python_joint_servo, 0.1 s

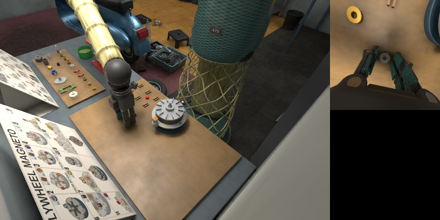R joints 107 39 57 105 -82 -66 -100, 728 -163 34, 0 0 -100, 33 94 0, 42. Torso joints 681. Base. Camera 1115 207 655, -60 -30 -74, -48 88 3
arm.servo_j([1.871, 0.689, 1.001, 1.839, -1.434, -1.152, -1.748])
arm.gripper.move(0.042)
torso.move(0.681)
base.move(0.000, 0.000, 0.000)

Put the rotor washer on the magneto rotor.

arm.servo_j([1.871, 0.690, 1.001, 1.838, -1.434, -1.152, -1.749])
arm.gripper.move(0.021)
